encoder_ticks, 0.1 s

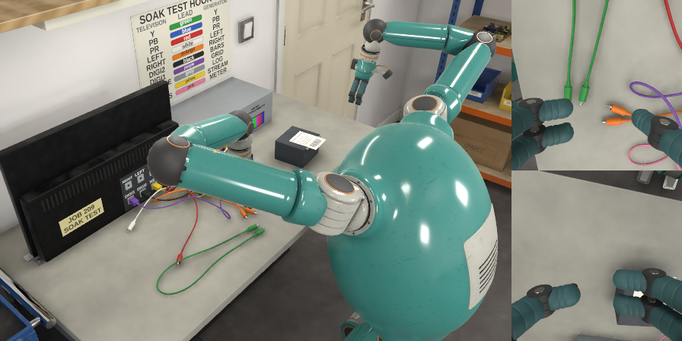R joints 100 118 -68 126 112 -87 -72, 344 -400 1052, 10 2 -99, -25 97 -1, 26, tips 0 -22 130, 12 21 131, -12 21 130. L joints 120 71 -94 129 103 -73 -104, 370 149 958, 0 -3 -100, 100 -6 0, 50, tips 0 40 140, 12 -27 131, -12 -27 131. Torso joints 443. Base. Camera -318 931 1785, 52 -63 -57, -77 -64 1
3190,3396,1269,3479,3320,1056,1232,26,0,-22,130,12,21,131,-12,21,130,3411,2855,983,3515,3226,1220,870,50,0,40,140,12,-27,131,-12,-27,131,443,0,0,2048

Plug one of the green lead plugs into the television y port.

3190,3396,1269,3479,3320,1056,1232,26,0,-22,130,12,21,130,-12,21,130,3376,2819,978,3558,3163,1243,820,35,0,29,130,12,-22,131,-12,-22,131,443,0,0,2048
